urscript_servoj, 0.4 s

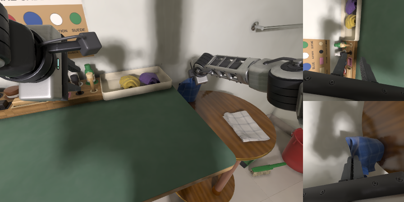R joints 88 27 -110 40 -113 37 124, 752 -350 783, 72 -23 -65, -69 -11 -72, 3. L joints 122 42 -98 131 67 -80 -3, 446 107 977, 76 -8 -64, -64 7 -77, 34. Torso joints 248. Base. Head -10 37. Camera 126 -15 1135, 79 -14 -60, -17 -99 0
servoj([1.5394, 0.4673, -1.9166, 0.6998, -1.9787, 0.6433, 2.1697]) # right
rq_move(248) # right
servoj([2.1291, 0.7396, -1.7017, 2.2842, 1.1686, -1.3945, -0.0570]) # left
rq_move(177) # left
set_torso([0.248])
set_base([0.000, 0.000, 0.0000])
set_head([-0.1730, 0.6449])

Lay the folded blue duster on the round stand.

servoj([1.5547, 0.5689, -1.9408, 0.8788, -2.0136, 0.6887, 2.2035]) # right
rq_move(255) # right
set_head([-0.1728, 0.6434])
